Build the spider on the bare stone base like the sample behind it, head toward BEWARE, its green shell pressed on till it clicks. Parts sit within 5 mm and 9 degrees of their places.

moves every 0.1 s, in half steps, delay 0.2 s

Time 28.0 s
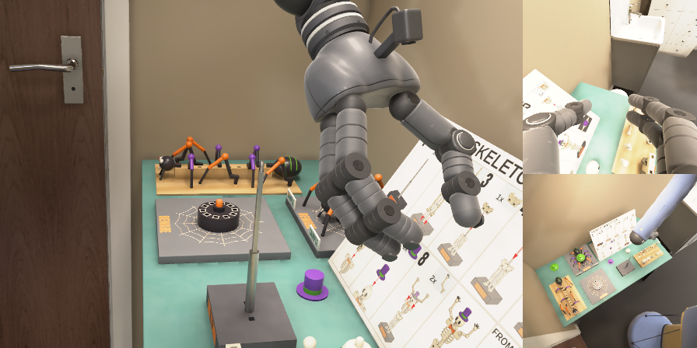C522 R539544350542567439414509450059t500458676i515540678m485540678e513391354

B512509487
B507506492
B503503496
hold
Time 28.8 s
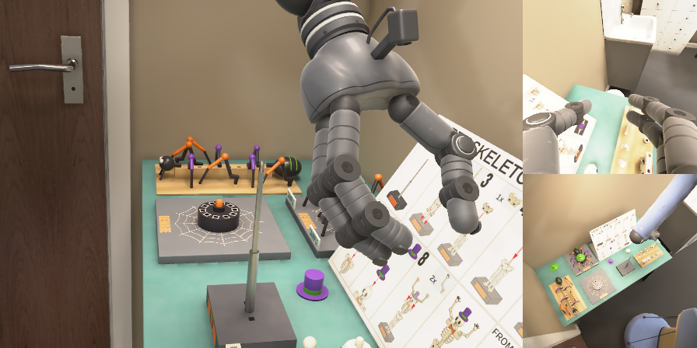C522 R537544348539567437411509455059t500458676i515540678m485540678e511391353

R498496509509500502500
R499496514516502502500
R501494521522504504500t500504500i500496500m500496500
R502494530531504506500t500504500i500496500m500496500
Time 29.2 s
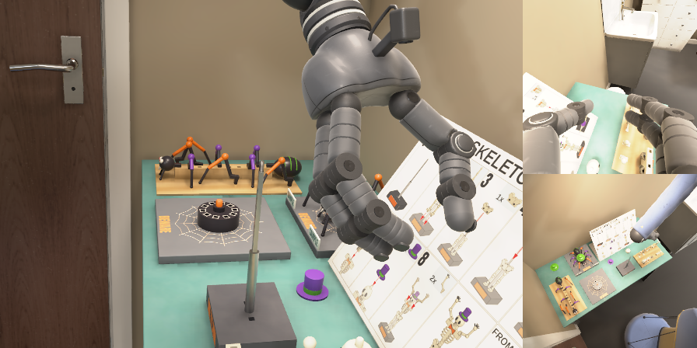C522 R537544350538570440411510455053t500462676i515537678m485537678e511390350

R504494534535504507500t500504500i500496500m500496500
R504494534537506508500t500508498i500494499m500494499
R504494536537506508500t500501500i500498500m500498500
R503494538535506510500t500507498i500495499m500495499
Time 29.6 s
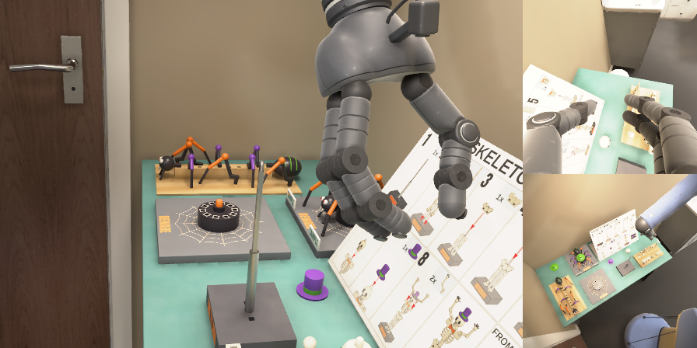C522 R538544357532584457409515462044t500466676i515533678m485533678e508388328

R503494538535506510500t500497501i500501501m500501501
R504494536535506510500
R503496535535506510500
R503496535535506510500e479550413
